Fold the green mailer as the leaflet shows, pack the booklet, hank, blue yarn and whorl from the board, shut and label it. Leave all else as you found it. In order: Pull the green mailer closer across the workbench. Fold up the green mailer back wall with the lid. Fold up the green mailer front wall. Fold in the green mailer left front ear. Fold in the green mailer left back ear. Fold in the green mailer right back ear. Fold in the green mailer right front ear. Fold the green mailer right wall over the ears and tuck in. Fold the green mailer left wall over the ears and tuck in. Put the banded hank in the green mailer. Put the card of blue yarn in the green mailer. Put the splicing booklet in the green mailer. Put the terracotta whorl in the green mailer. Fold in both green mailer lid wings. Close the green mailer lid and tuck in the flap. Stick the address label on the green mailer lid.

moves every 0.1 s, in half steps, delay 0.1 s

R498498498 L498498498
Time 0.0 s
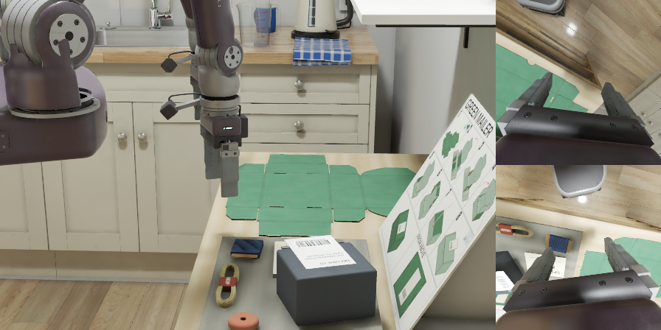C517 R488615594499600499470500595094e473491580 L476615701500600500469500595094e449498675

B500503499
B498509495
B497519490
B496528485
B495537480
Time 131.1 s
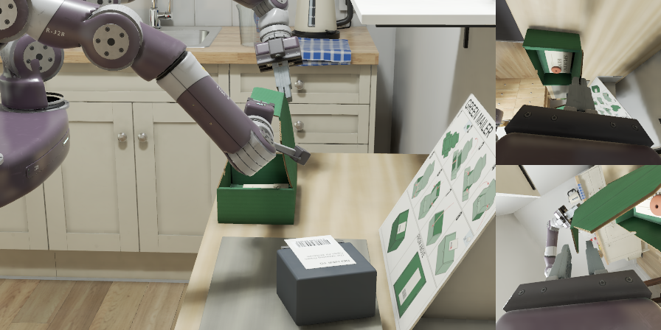C517 R504588617507501600465594501046e450542556 L520597681513581443598480494002e455525682

R500490460478522544500
R501492472470526541500
R502492474468528541500
R504492474466526539500
R506494474466526539500
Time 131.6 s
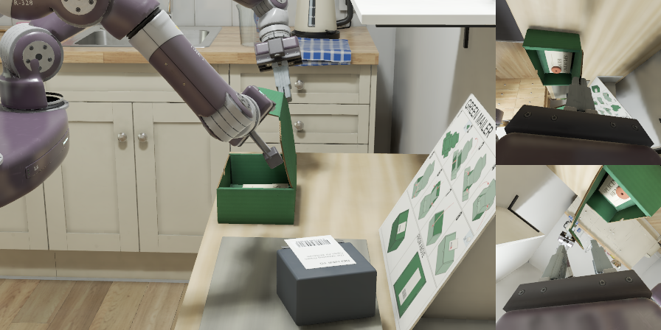C517 R505587608524529593433574494046e441527554 L520596681514581443598480494002e455525682

R510496479468526539500
R512500483468526541500
R517502488466528541500
R521504494466528541500
R522506496468528539500
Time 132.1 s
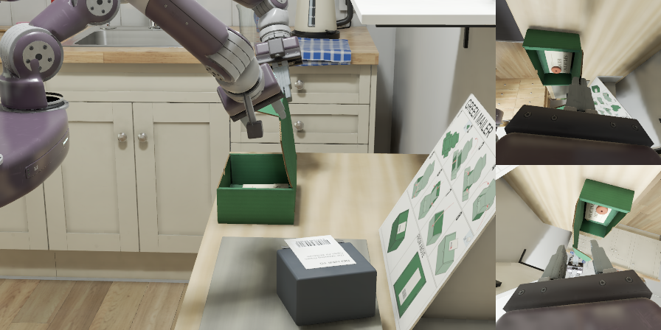C517 R510587604526568569407537498046e437512559 L520597680513581443598480494002e455525682

R524508496470526537500
R518518506480516522500
R508530517493506507500
R502534522
R502532522500500500460
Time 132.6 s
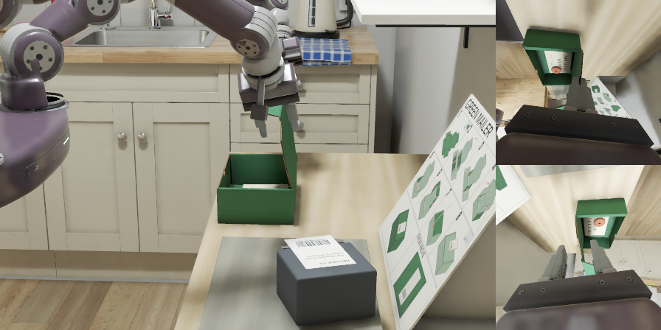C517 R515592607520581555402521506046e442513563 L520597680513581443598480494002e455525682

R501518512500500498460
R498504502500500498475
R496498498
hold
hold
hold
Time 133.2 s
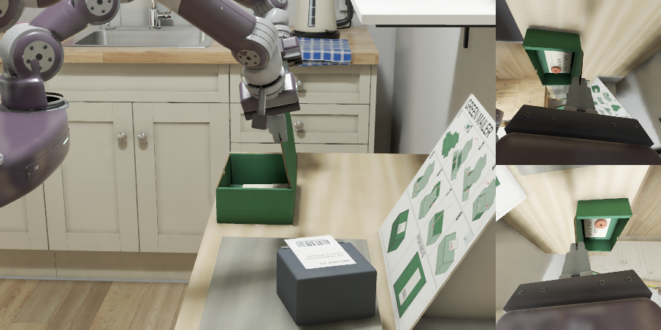C517 R515596609521581555402521506002e444516565 L520597680513581443598480494002e455525682

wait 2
Re508494501 Le502502498
Re512486501 Le502504500
Re514486501 Le502506500
hold
R498498500
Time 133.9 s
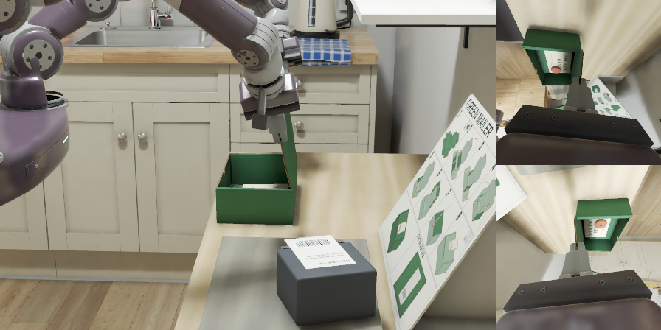C517 R515596609521581555402521506002e445513566 L520597680513581443598480494002e455525682

hold
hold
hold
R488500503507522495500 L488500497494478495500
R477504506513544491500 L476504498489454491500
R471504509515550489500 L468506493487448491500
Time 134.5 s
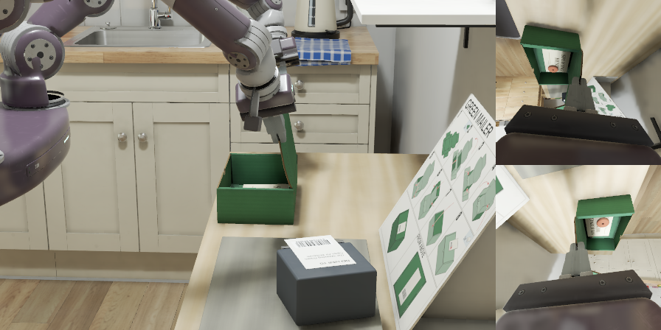C517 R513597610532578554406524523002e440510566 L518597681526578444596476512002e450519682

R477502510515550491500 L471506491486452495500
R481504510513548493500 L475508488486454497500
R483506510512544495500 L477510486486456497500
R481506512512542495500e462510519 L477508484486458497500
R481506512513542493500 L477506484484460497500
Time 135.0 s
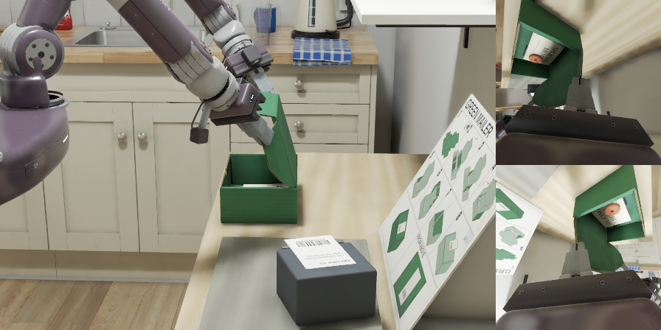C517 R508598611558569543425524561002e428511568 L513599680553570452581475553002e441511680

R481508514513546493500 L478510482482458496500
R476508516515546493500 L478508482482456494500
R472512520521554494500e513470553 L480508480482452496500e478492474
R476510522521568488500e548422585 L482508474478446498500e485492466
R491504535532582477500e553438603 L488510479474440498500e485494463
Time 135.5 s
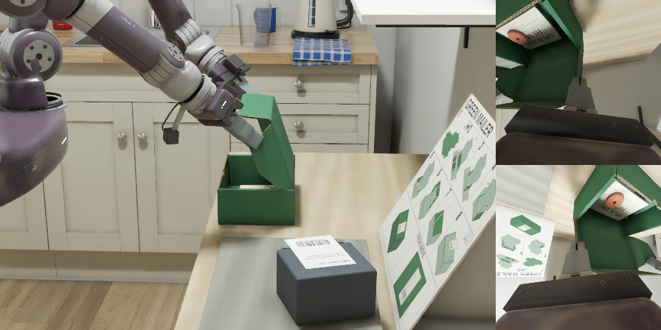C517 R503600612570568520455520587002e414522570 L508600674576559473543485589002e432507671

R498502548543592468500e550470617 L487510485474438500500
R501498552547588468500e545490619 L491510487476442504500
R504498541539568473500 L493508485476448500500
R490508517520536474500 L483514484481468490500
R478516504507512465500e496540540 L473522489488488479500
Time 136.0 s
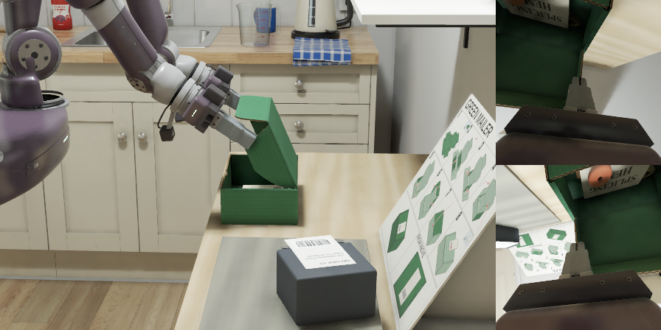C517 R501602620584552486518496598002e421522593 L505603671587549502495504600002e430510661

R472522501500500460500 L470530497495498471500
R474526504496496459500e511548557 L474534502499504470500
R474526498492494461500e528532571 L476532500503508470500
R472536497490492459500 L480532500504508474500
R476522498490500459500e517554560 L486526497501506486500e520554526
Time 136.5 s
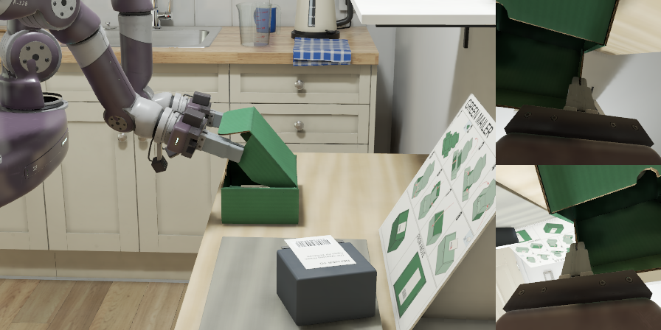C517 R496610621595530494509493599002e414540589 L499610672598518499500505600002e436531669

Re542506590 L493514493500502500500
Re558480614
R488510501495512471500e560484616 L498510496500502504500
Re560484616
Re560482614
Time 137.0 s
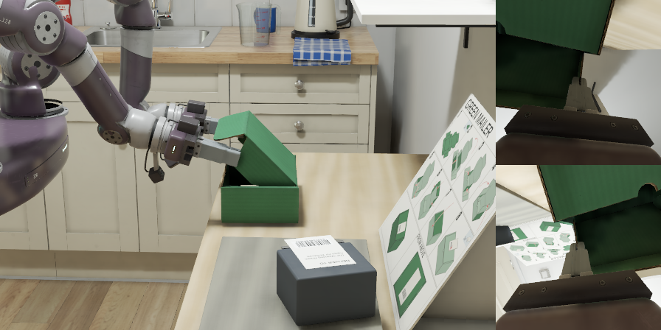C517 R496609620596527495507494600002e412543586 L498610672599515499501504600002e438533671

Re560482614
R488508501e502492500
Re497500494 Le500498500
Re500496498 L500508496
Re502490502
Re502494502
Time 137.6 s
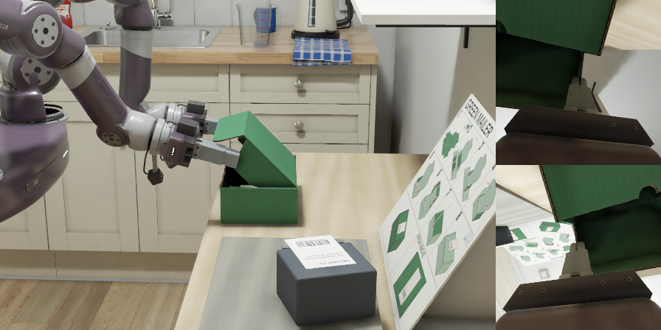C517 R496610620596527496506494600002e412544586 L498611672599515499501505600002e438533671

R490506501496514474520e532498585
Re532498585
Re532498585
Re532498587
R488506501494512473500e530494585
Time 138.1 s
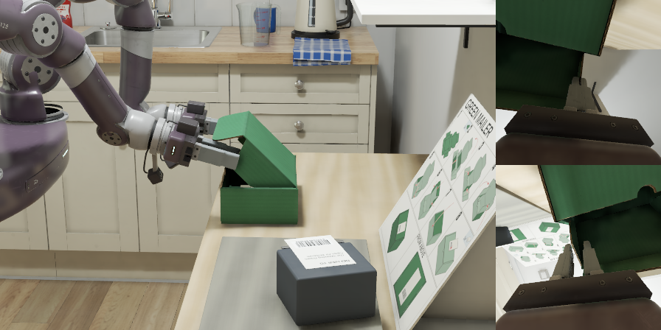C517 R495610620596528496506494600022e412544585 L498611672599515499501504600002e438533671

R466514503495500493500e515468560
R440522502494486518500e507430533
R439518466495484532500e577352597 Le500496500
R473506423497492534500e595360563
R497506403491486535500e564406480 Le496496498
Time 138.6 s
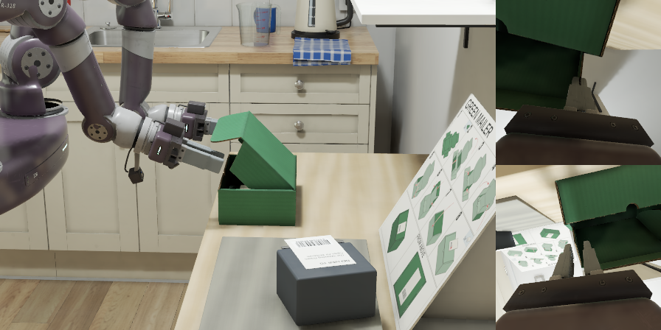C517 R487611617591541503498497600022e421521595 L498611672599515498501504600002e439534671

R511494423483472529500e525442420
R523484442480466524500
R534478459478466522500
R543480472478466522500
R550480482478466522500e514476455
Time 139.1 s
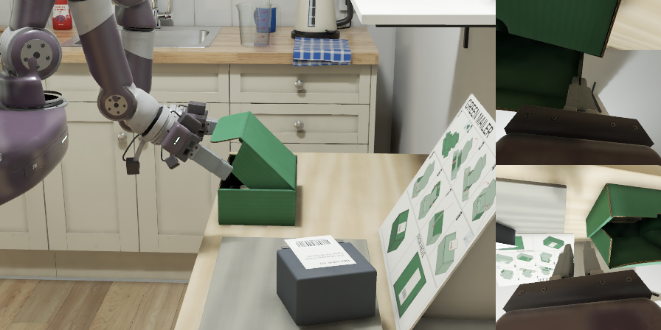C517 R493609600575564516470511595022e426508575 L498611672599515499501505600002e438534671

R551482489478466522500
R549484492480466522500
R531486493487478515500
Re539468508
Re545458516
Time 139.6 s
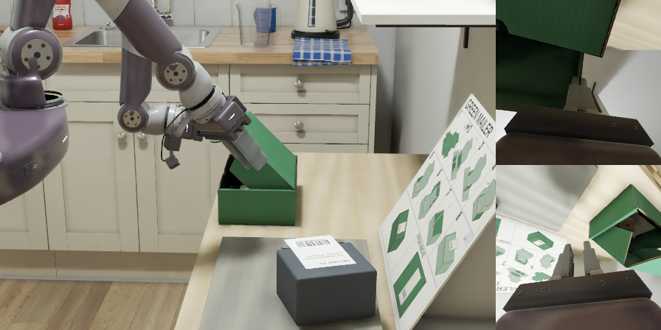C517 R505605598558579521444519581022e426511569 L498611672599515498501505600002e438534671

Re547458516
Re547458516
Re547458516
Re547458516
Re547458516
Re547458516
R498500500e547458516
R496504500e547460516
Re496506500
Re547460518
Re549456519
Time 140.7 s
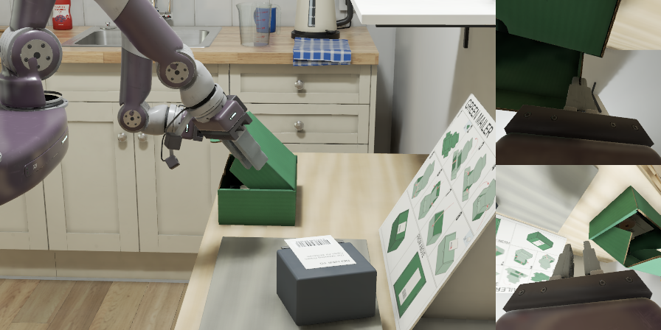C517 R504606598558579521444519581022e426511569 L498611672599515498501505600002e438534671

R498498498e551454519
Re551454519
Re551454519
Re551454519
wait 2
R500500500498498500500
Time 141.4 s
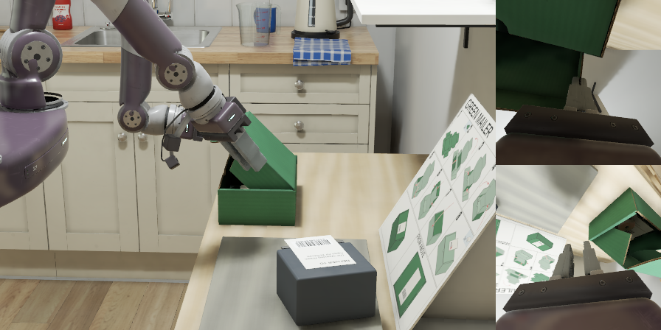C517 R504606598558579521444519581022e425511569 L498611672599515498501505600002e438534671

R500504498489486507500
R500510496483474512500
R502510498485468515500e520508496
R502508502489464513500e521510494
R503504506495462508500
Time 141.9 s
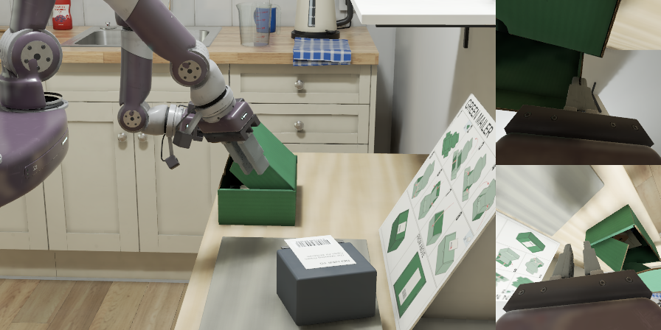C517 R505608598546586523427522565022e429512569 L498611672599515498501505600002e438534671

R505500511502460504500
R509498515504460498500
R512496517509460491500
R517490516511460485500
R521486514512462477500
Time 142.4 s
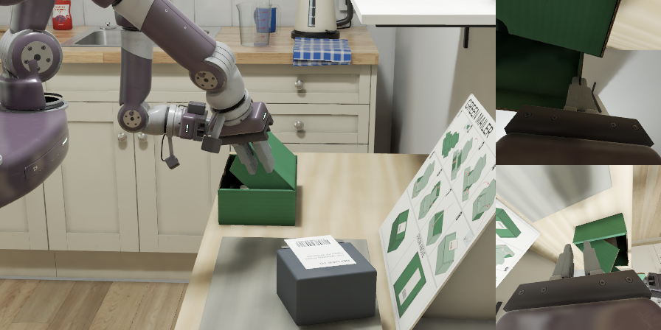C517 R508608602535583542408524531022e433520565 L498611672599515498501505600002e438534671

R527484515513466469500
R531482513511470463500
R535480507508476457500
R540478504507480450500
R544476498501486444500
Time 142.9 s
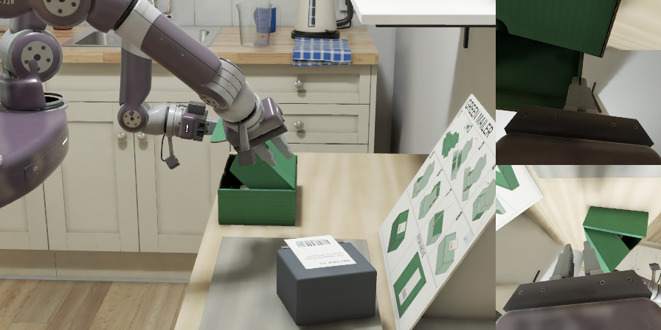C517 R517603605548564560416554509022e431531561 L498611672599515498501505600002e438534671

R544478498497492444540e490538497
R544496528497496464540e519524514
R542516562499500488540e539528532
R541526580498502498528
R539526582
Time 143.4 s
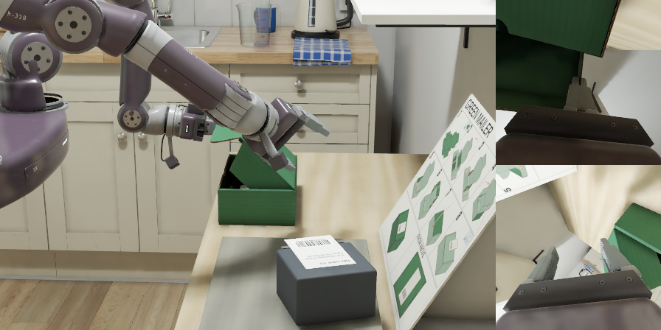C517 R530604617560551561433574504090e437540566 L498611672599515499501505600002e437534671

R537526582
R535526584
R528524585
R522524586
R516524590
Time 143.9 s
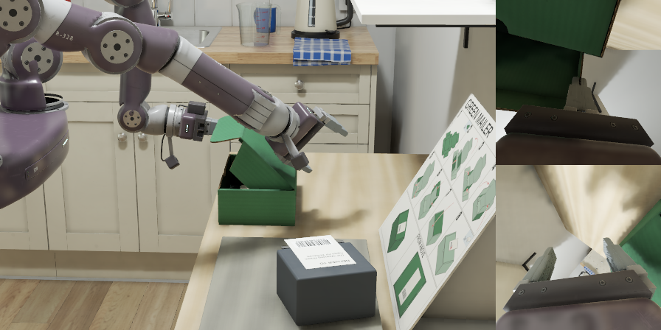C517 R538610638561551561433574504090e446548577 L498611672599515499501505600002e437534671

R510524583
R497520552
R484516517
R486510501
hold
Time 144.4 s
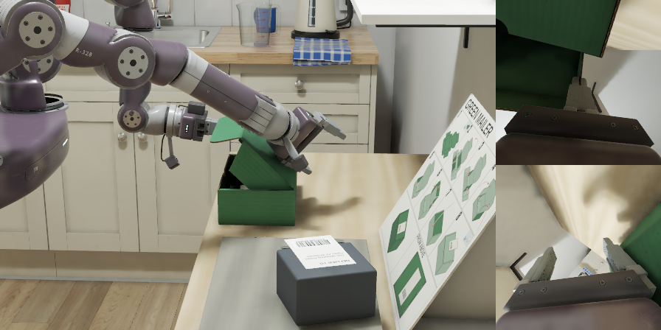C517 R539616652561551561434575505089e449557587 L498611672599515498501505600002e438534671

hold
R498502498500500500500 L498504498499500506518
R498502498
hold
hold
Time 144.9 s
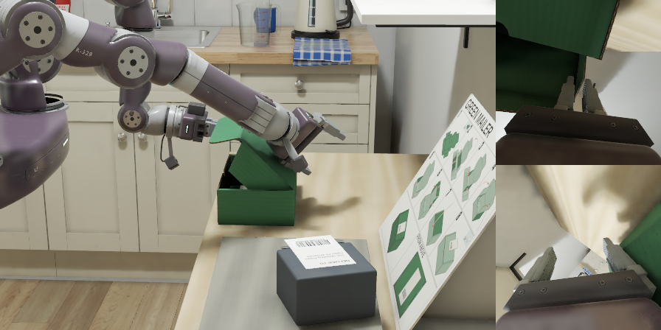C517 R539616652560551561433574504089e449556587 L498612672599517499501505600020e438533671

R498498500501500494500 L480502496
R496494500499500486500 L452506498
R494494499500500482500 L445500513
R490494501500502480500 L460484537
R492496499499502484500 L473476550
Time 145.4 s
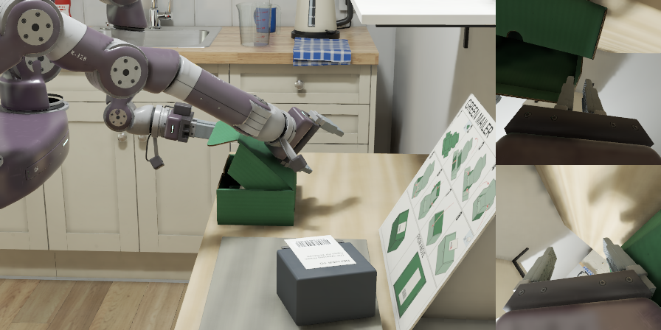C517 R538615652565546561440580504089e446560586 L489612674598518499501505600020e434533674

L477474554
L484472541512506501540
R498504498500500498500 L495472516532514505500
R498502498 L500472500545520508500
L502470496549522509500
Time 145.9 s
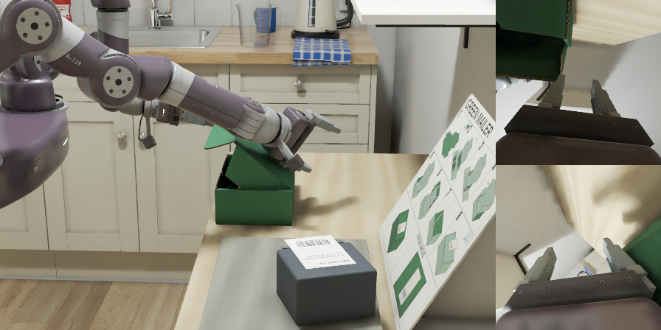C517 R538614653567543561444583504089e443564585 L486604683597522493510485598060e423523680

L500472496549520509500
L500472496550520507500e482458478
Re498508500 L501472494550522507500e489456485
L501472494549522509500e492452483
Re500506500 L500472496549522509500e492454481
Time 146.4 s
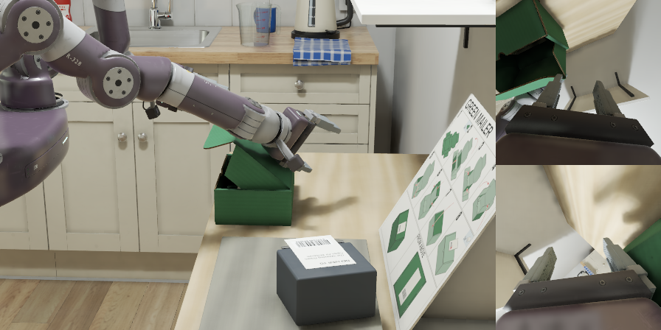C517 R538614653567543561444583504089e443564585 L486597683593535488532444576060e418511674

Re498510500 L500470496549522509500e495454484
L501472494547520508500e490456477
Re498506500 L503472494547520508500e488460475
L500478496538518505500
L498490498
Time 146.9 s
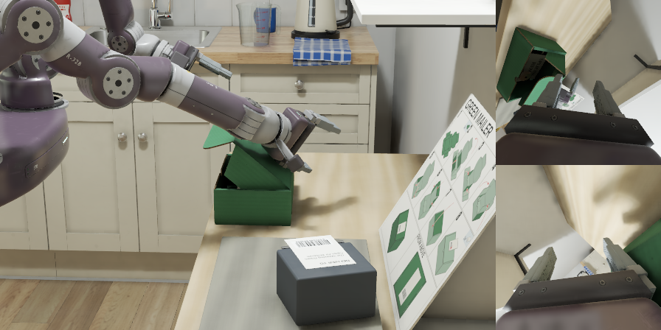C517 R538614652567543561444583504089e443565585 L487590682587548489549421538060e415500668

hold
L500498498500500500500
hold
hold
L504498454520508502500e501488472
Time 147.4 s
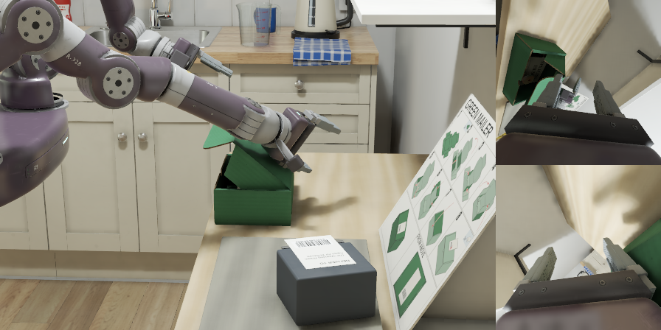C517 R538614652567543561444583504089e443565585 L487590682587549489549421536060e415499668

Re500508500 L510498409540516506500e503474446
L512500393547520508500e502476438
L512506395545520508500e505488444
L513528405528514505500e536508459
L515552419512508501500e567528470
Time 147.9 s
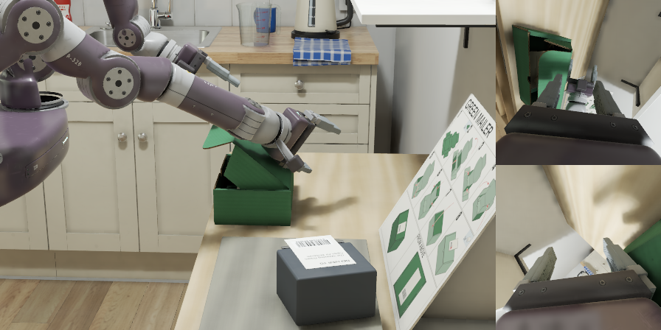C517 R538614652567543560444583504090e443565585 L491591658582557495557418500060e416495655

L514552453
L512542483500500500494
L511534495498500502500
L512530495500502504495
L514526495499500506500
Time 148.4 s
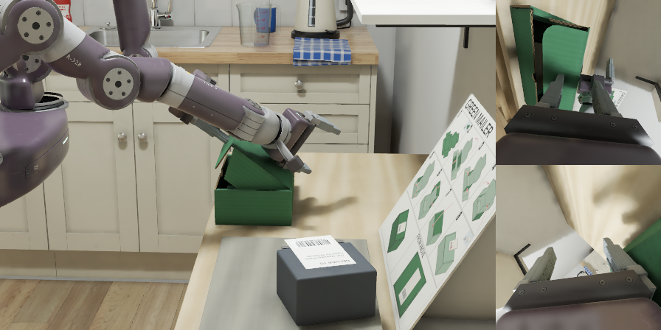C517 R538614652567543561444583504090e443565585 L496605650581559495559419496048e432504651

L514520497499500506495
L508516499500500498500
L502514498499500490497
L496514498499500486500
L494512499499500486500
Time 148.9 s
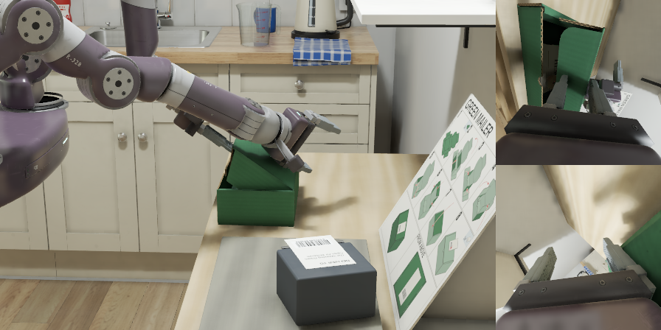C517 R538614652567543561444583504089e443565585 L497610650582556495556417497041e438509652

L494508499501500490500
hold
hold
hold
L494508499500498502497
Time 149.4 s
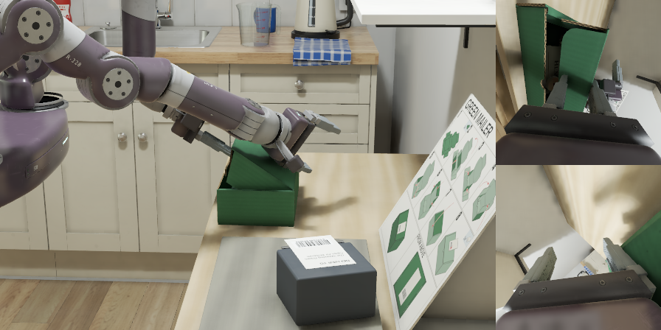C517 R538614652567542561444583504089e443565585 L497611650585553495553415496041e439512652

L490518499500498504500
L488526499500500504500
L486530499499500506500
L476520500499500506500
L466510501501500508506
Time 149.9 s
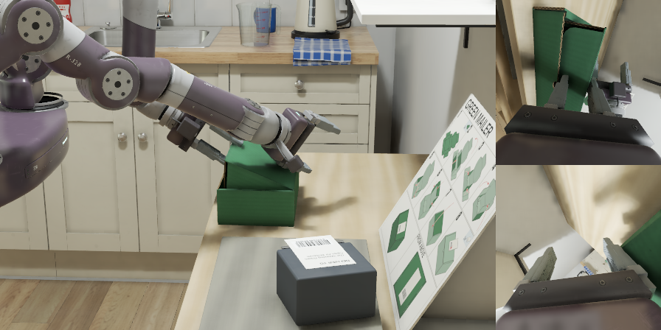C517 R538614652567542561444583504089e443565585 L493617650583556495556417497039e442515652

L472514501501500512500
L486520501501500512500
L492526499501500510500
L496528500501500506500
L498528498500500504500
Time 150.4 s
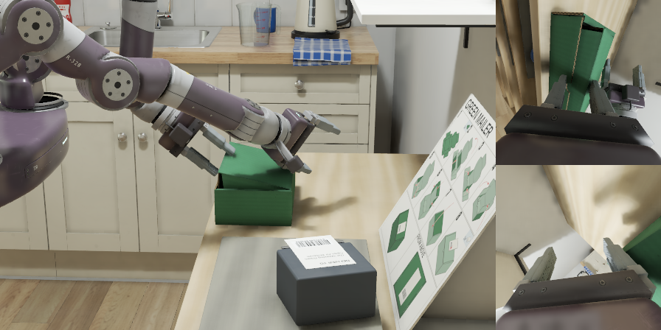C517 R538615652567542561444583504090e443565585 L489623650577563495563423496045e443516653

L498528498
L498528498
L498524500
L498514500
hold
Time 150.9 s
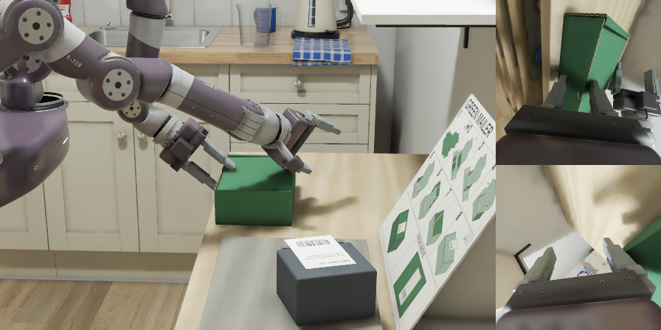C517 R538614652567542561444583504090e443565585 L489630650577564495564423496045e448524653

hold
R504464474 L490472499
R509434451504502502460 L482448498
R497442444521514512460 L486458497
R489468449538526522460 L494484497
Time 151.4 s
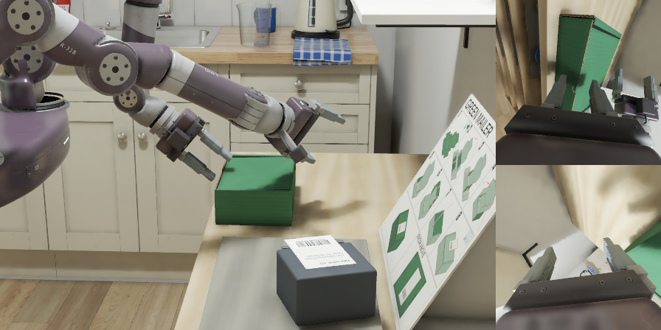C517 R538605644569541560441580512090e441556580 L486623650577564495564423496045e443517653

R488482453548532526500
R488484451550534527460 L504496500498502498460
R486482451548534524482 L518484496491518487460
R484482450548534522500 L535470493482536474470
R486484451550534523500 L539464494478546472500
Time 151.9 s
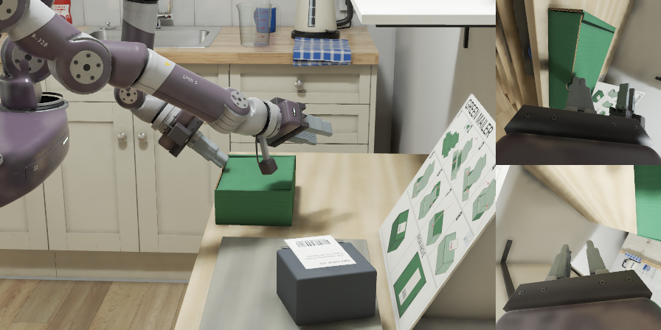C517 R535601631578532554437547562032e432555574 L491620650581556481556417493000e443518661

R488486451550536523500 L537462493480550472500
R487488449550536521500 L535464495484552474500
R485488446549536519500 L530466497488554479500
R485488444549538519500 L528468499494556481500
R485490444549540519500 L526470502499558486500
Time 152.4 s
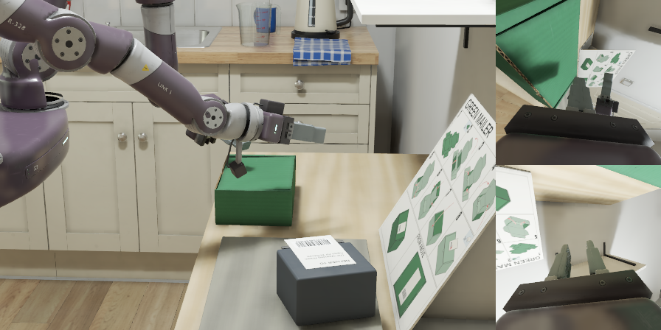C517 R531598617588526539460499591032e427544571 L501611649569534436531406483000e446524677

R485492444549540517500 L524476504507558491500
R485492444549540515500 L523482508515556493500
R485494442549542513500 L521486512522554496500
R483496442549544511500 L521490516528550499500
R481498442547546510500 L520494518534544503500
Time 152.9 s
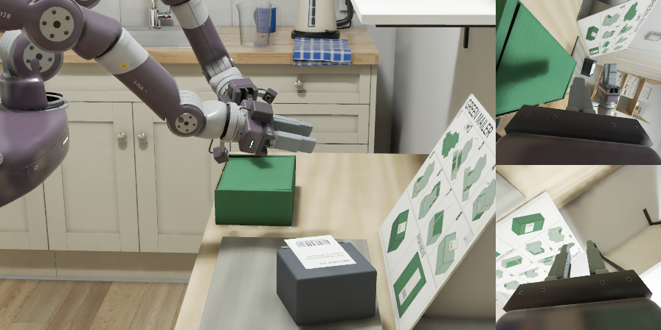C517 R528596604595526519494456590032e424539571 L507607651534541416513409460000e451527681

R481500442545546508500 L520498522542540506500
R481500442546546506500 L520500524548534506500
R481502440544548504500 L522502528550528507500
R479504440544550504500 L521502530554524507500
R479506442542550502500 L520500528552518505500
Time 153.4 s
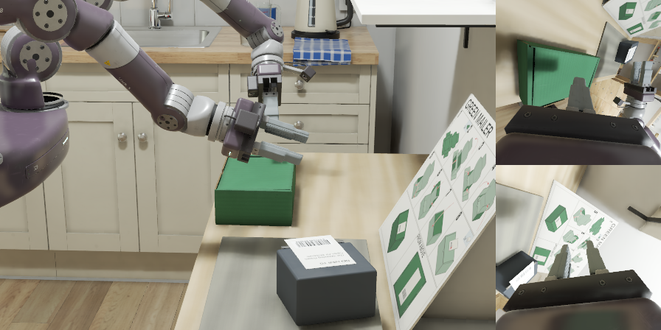C517 R523597587594532486534422552032e421534571 L514607660501579438498438421000e458526674

R477506442540552500500 L512498517532508503500
R475508440538554499500 L502496504512502501500
R475508441536554499500
R475510441534556497500
R475512440535556495500
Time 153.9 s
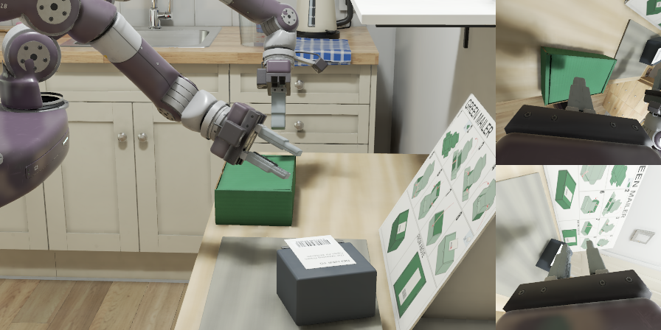C517 R518599571579542456547412500032e423532573 L515607663497587450495450413000e459525671

R473512439533558495500
R471512441529560495500 L498498498
R473512447525556494500
R483506466514534495500
R491500487504512498500 L498498498
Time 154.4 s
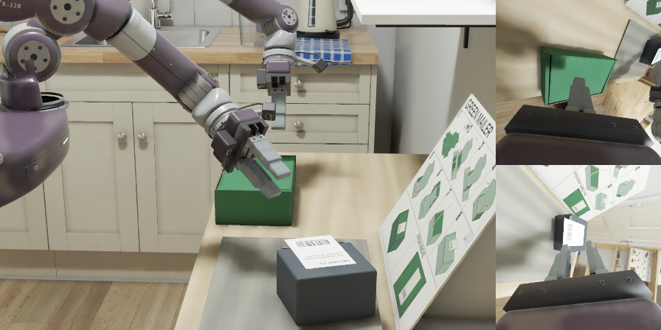C517 R513602558556552436533415460032e428533573 L515607663497587450495450413000e459525671

Re529470513
Re527472513
Re527472513
Re527472513
R500498498
R502496498
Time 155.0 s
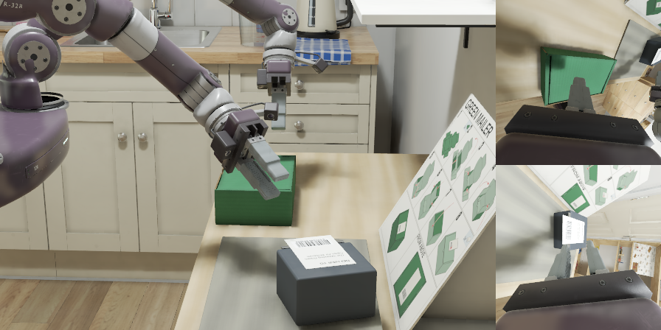C517 R512603557555552435532415459032e429533573 L515607662497587450495450413000e459525671

R502494498
Re527470511
hold
hold
R505524494489500489500
R509550491476500480500
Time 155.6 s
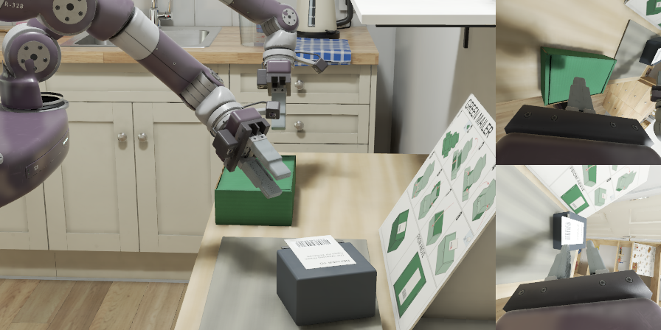C517 R513602557555552435532415459032e429533573 L515607662497587450495450413000e459525671

R511560491470500477500
R511558491472500477500
R513552485476500478500
R518544476480498480500
R528526462487498489500
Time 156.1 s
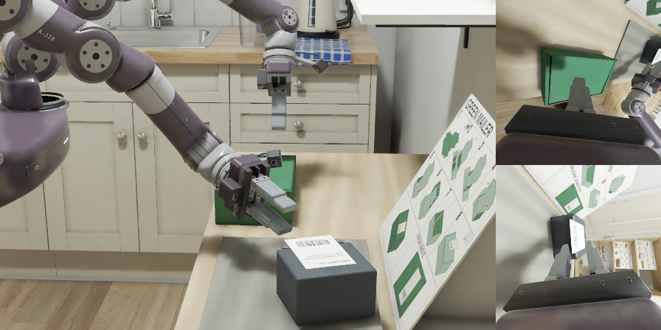C517 R517617554561524425514403480032e437554578 L516607663497587450495450413000e459525671

R532512457
R521504470
hold
hold
R498498500500500500468
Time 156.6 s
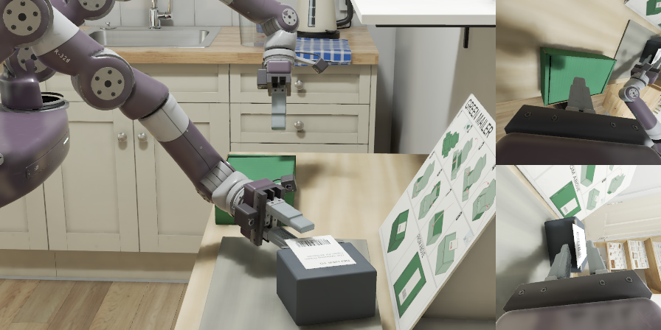C517 R523621547562517424509401486032e442562575 L515607662497587450495450413000e459525671

hold
hold
hold
R496502500
R495494510
